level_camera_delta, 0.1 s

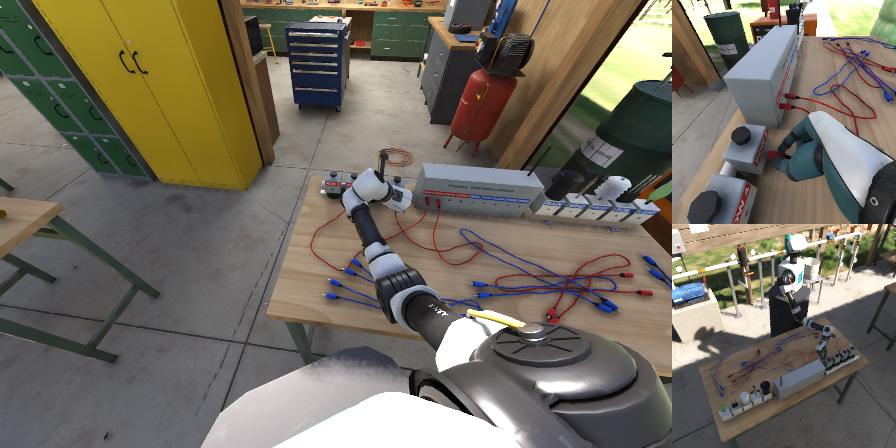R 217 566 615, 8 78 62, 97 8 -24, 1, tips 15 35 125, 16 57 126, 7 45 63, -10 43 56, -22 42 51. Base. Head -22 48. Camera 635, 0 75 66, 100 0 0

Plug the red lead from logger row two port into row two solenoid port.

R499501505500500500499t503517494i503482493m500500500r499501500l500500500 B500500500
